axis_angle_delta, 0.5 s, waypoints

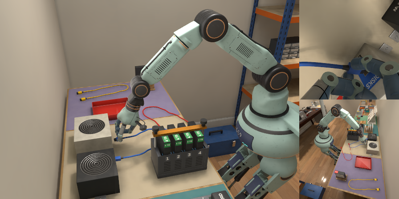R 623 -14 57, 36 0 -93, 93 2 36, 21, tips 0 27 100, 13 4 142, -14 6 143. Base. Camera 688 898 757, -18 -85 -49, -98 22 -2

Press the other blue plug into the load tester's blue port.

position: -0.6 -0.5 -2.0; rotation: 0.04 -0.27 0.96 4.2; gripper: 0.6; thumb: 0.0 0.0 0.0; index: -0.9 0.0 -0.4; middle: 1.0 -0.2 -0.4
